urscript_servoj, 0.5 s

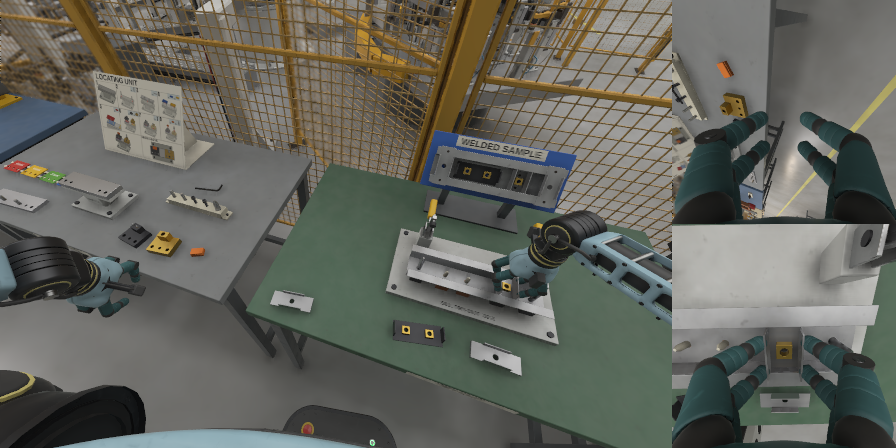R joints 52 62 -70 90 -110 75 -52, 484 -362 914, 5 -2 -100, -19 -98 1, 34, tips 19 -25 130, 19 25 131, -19 25 131, -19 -25 131. L joints 27 120 -67 134 -128 43 -134, 302 500 990, 27 30 -91, -96 4 -27, 32, tips 19 24 131, 19 -24 131, -19 -24 131, -19 24 131. Torso joints 810. Base. Camera 129 12 1505, 62 10 -78, 15 -99 0
servoj([0.9116, 1.0849, -1.2133, 1.5705, -1.9113, 1.3020, -0.9056]) # right
rq_move(178) # right
set_thumb([0.019, -0.025, 0.130]) # right
set_index([0.019, 0.025, 0.131]) # right
set_middle([-0.019, 0.025, 0.131]) # right
set_ring([-0.019, -0.025, 0.131]) # right
servoj([0.4706, 2.0922, -1.1734, 2.3303, -2.2336, 0.7449, -2.3335]) # left
rq_move(182) # left
set_thumb([0.019, 0.024, 0.131]) # left
set_index([0.019, -0.024, 0.131]) # left
set_middle([-0.019, -0.024, 0.131]) # left
set_ring([-0.019, 0.024, 0.131]) # left
set_torso([0.810])
set_base([0.000, 0.000, 0.0000])

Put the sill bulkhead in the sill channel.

servoj([0.9109, 1.0148, -1.2245, 1.4560, -1.8880, 1.3208, -0.9591]) # right
rq_move(213) # right
set_thumb([0.019, -0.012, 0.127]) # right
set_index([0.019, 0.001, 0.122]) # right
set_middle([-0.019, 0.001, 0.122]) # right
set_ring([-0.019, -0.002, 0.123]) # right
servoj([0.4703, 2.0919, -1.1733, 2.3291, -2.2327, 0.7441, -2.3345]) # left
set_middle([-0.019, -0.023, 0.131]) # left
set_ring([-0.019, 0.024, 0.130]) # left
set_base([0.000, 0.000, -0.0004])
